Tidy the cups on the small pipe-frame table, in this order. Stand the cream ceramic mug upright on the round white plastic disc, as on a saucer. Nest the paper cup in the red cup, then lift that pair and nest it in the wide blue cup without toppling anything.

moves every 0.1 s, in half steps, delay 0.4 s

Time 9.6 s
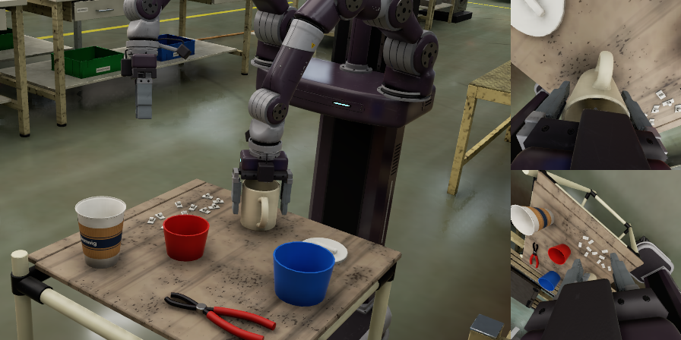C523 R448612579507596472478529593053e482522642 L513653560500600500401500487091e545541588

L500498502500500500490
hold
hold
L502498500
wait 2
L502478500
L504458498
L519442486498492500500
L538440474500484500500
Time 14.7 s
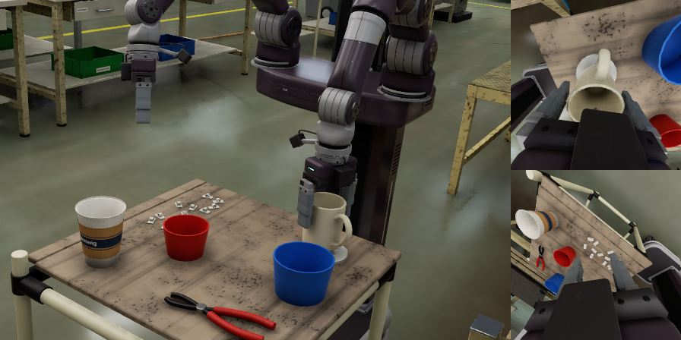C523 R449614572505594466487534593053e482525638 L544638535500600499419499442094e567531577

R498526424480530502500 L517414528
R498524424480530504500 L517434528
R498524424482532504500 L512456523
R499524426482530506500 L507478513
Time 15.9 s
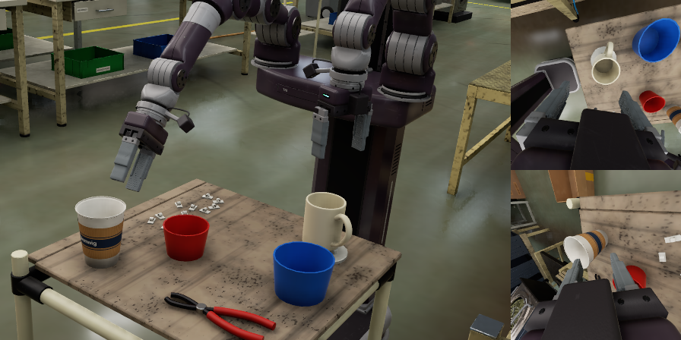C523 R448630529474579444533561572053e488551617 L548608541500600500419500442094e575512592

hold
hold
R500498504 L500498502
R498498504
hold
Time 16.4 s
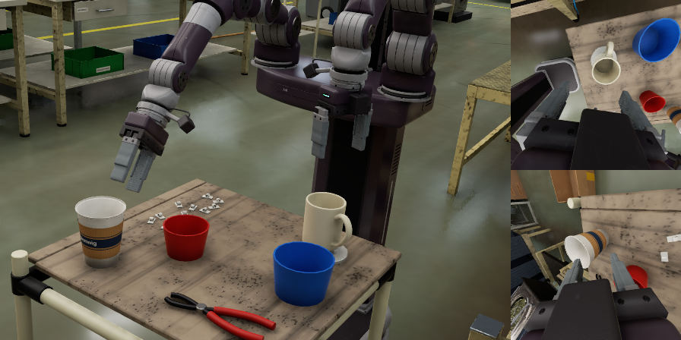C523 R448629529474578444533562571053e488551617 L548608542500600500419500442094e575512592

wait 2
R497508492496500502500
R492520481492500505500
R487528473490500505500
R485530469490500503500
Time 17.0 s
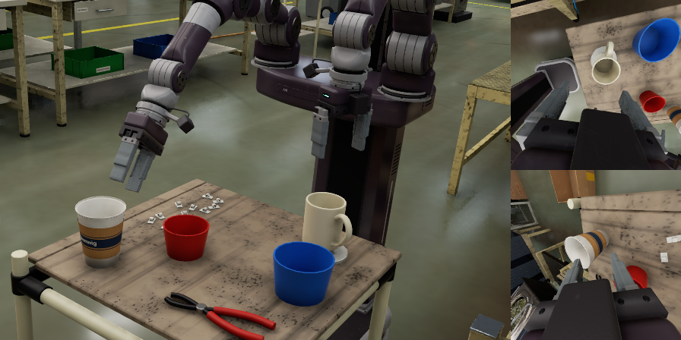C523 R448629529474578444533562571053e488550617 L548608541500600500419500442094e575512592

R485532469492500503500
R485530471494500503500
R490524479496500502500
R493516487
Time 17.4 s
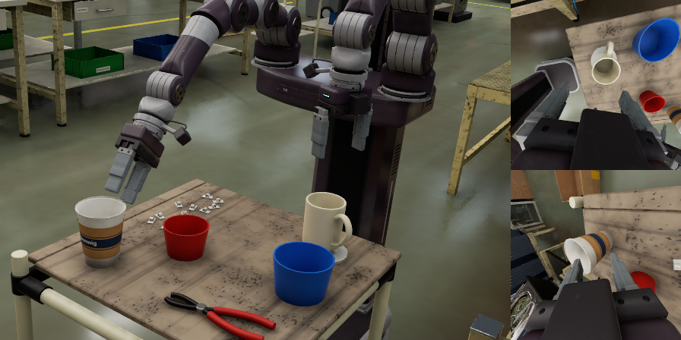C523 R445635523472574439531567568053e487561615 L548608541500600500419500442094e575512592

R497506494
hold
hold
R502498504498500500500
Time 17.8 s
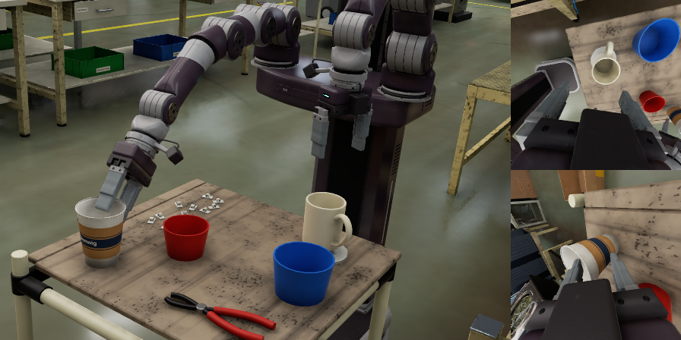C523 R442641518471573438530569566053e486575614 L548608541500600500419500442094e575512592

hold
R500498502
hold
hold
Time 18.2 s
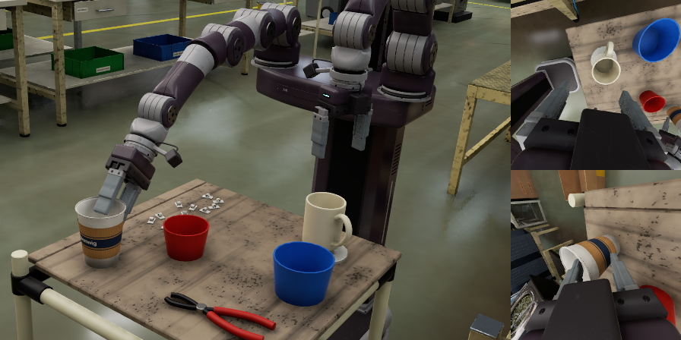C523 R442642518471572437530569566053e486576614 L548608542500600500419500442094e575512592

R500494502500500500497
R500494502500500500496
R500496502
R500498502500500500497
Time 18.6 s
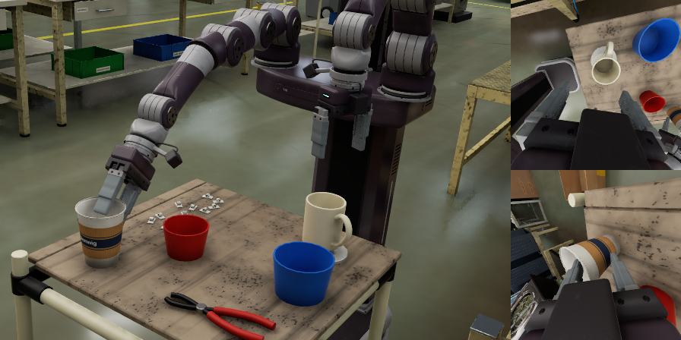C523 R442642517471572437530569565053e486576614 L548608541500600500419500442094e575512592

hold
R502496504500500500497
R502496504
R502498504500500500497
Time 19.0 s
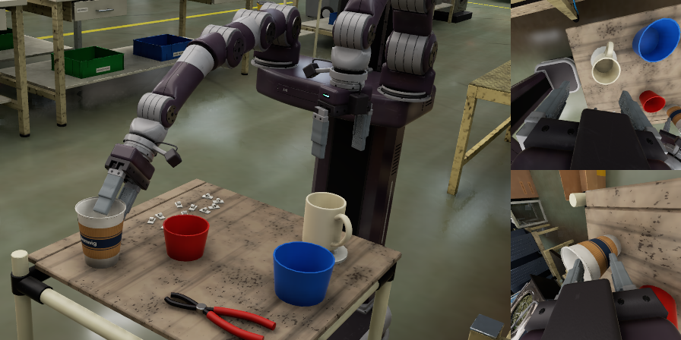C523 R442641517471572437530569566046e486577614 L548608541500600500419500442094e575512592

R500498504
R500496504498500500497
hold
R502498504500500500497
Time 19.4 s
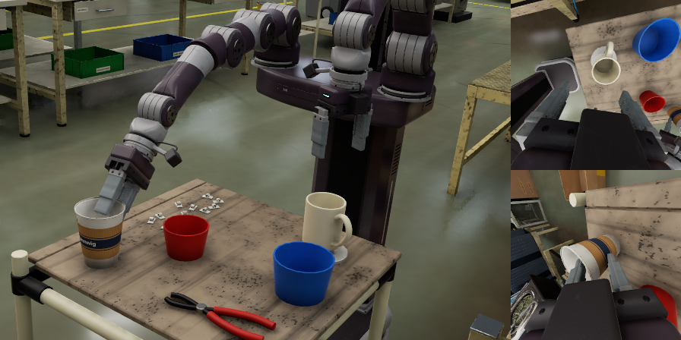C523 R442641517471572437530569566040e486577614 L548608541500600500419500442094e575512592

hold
R500498504500500500497
R500498504
R500498504500500500497
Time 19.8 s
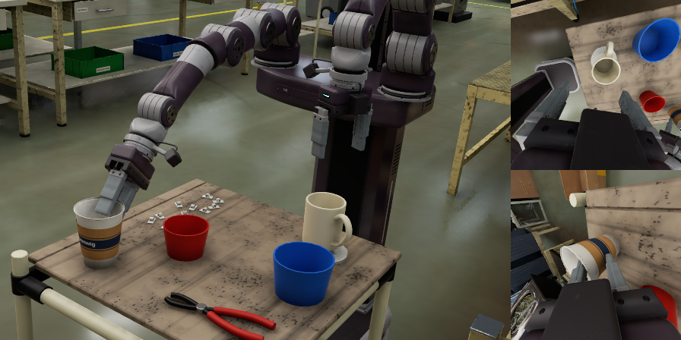C523 R442641517471572437530570565034e486577614 L548608542500600500419500442094e575512592

hold
R502498504500500500497
hold
R502496502500500500497
